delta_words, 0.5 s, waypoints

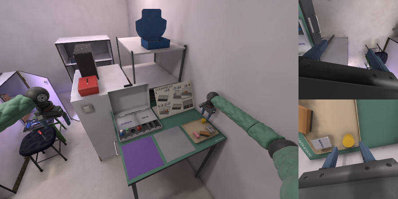R 502 762 755, 0 100 0, -39 0 92, 56. L -541 544 468, 0 100 0, -98 0 -17, 110. Base. Head -10 37. Camera 852, 0 61 79, 100 0 0

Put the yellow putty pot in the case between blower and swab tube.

R right 2 down 54 away 1 tipaway 0 L right 0 tipaway 0 B500500500
